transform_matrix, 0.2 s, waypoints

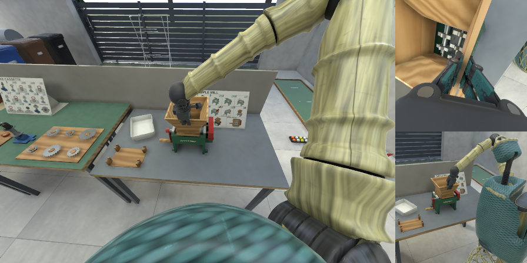R 655 -143 317, 34 -14 -93, -86 36 -37, 7. Base. Head -19 46. Camera 128 -27 791, 66 -23 -72, -32 -95 0
matrix: -0.388 -0.856 0.340 0.655 -0.922 0.361 -0.143 -0.143 -0.001 -0.369 -0.930 0.317; gripper: 0.007
base: 0.000 0.000 0.000
head: -0.331 0.799

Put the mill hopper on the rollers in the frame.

matrix: -0.388 -0.849 0.358 0.654 -0.921 0.358 -0.150 -0.142 -0.001 -0.388 -0.921 0.308; gripper: 0.000
base: 0.000 0.000 0.001
